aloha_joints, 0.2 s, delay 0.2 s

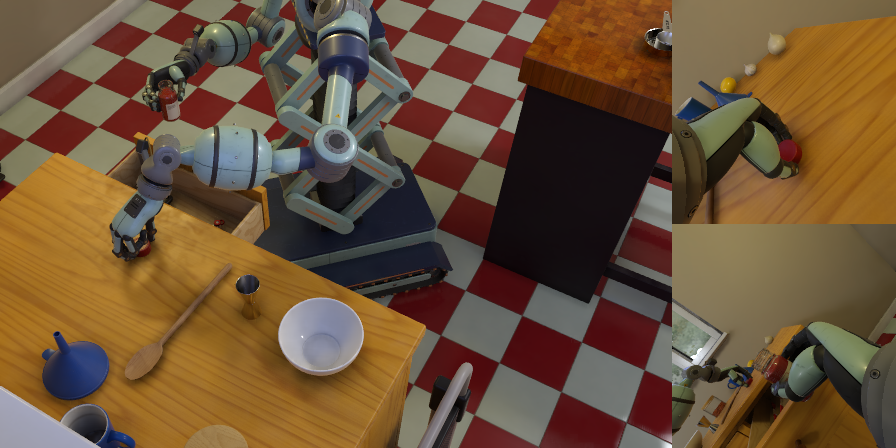R joints 13 7 -41 113 -151 26 -106, 459 156 918, 0 100 -1, 100 0 5, 35, tips 15 22 124, 20 72 125, 4 72 125, -12 72 122. L joints 45 70 -31 88 -129 75 -139, 574 572 908, 0 0 -100, -85 -53 0, 36, tips 15 -15 125, 24 -65 126, 6 -67 125, -10 -40 66. Torso joints 326. Camera 441 1560 2081, -17 -62 -77, -96 27 0
[0.787, 1.215, -0.545, 1.528, -2.253, 1.311, -2.431, 0.37, 0.015, -0.015, 0.125, 0.024, -0.065, 0.126, 0.006, -0.067, 0.125, -0.010, -0.040, 0.066, 0.222, 0.115, -0.720, 1.972, -2.628, 0.459, -1.849, 0.37, 0.015, 0.022, 0.124, 0.020, 0.072, 0.125, 0.004, 0.072, 0.125, -0.012, 0.072, 0.122, 0.326]

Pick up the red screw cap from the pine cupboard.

[0.790, 1.215, -0.546, 1.531, -2.253, 1.315, -2.430, 0.17, 0.019, -0.059, 0.110, 0.021, -0.046, 0.118, 0.005, -0.049, 0.117, -0.010, -0.040, 0.062, 0.222, 0.115, -0.720, 1.973, -2.628, 0.459, -1.849, 0.21, 0.016, 0.059, 0.110, 0.020, 0.052, 0.119, 0.005, 0.059, 0.121, -0.012, 0.066, 0.120, 0.326]
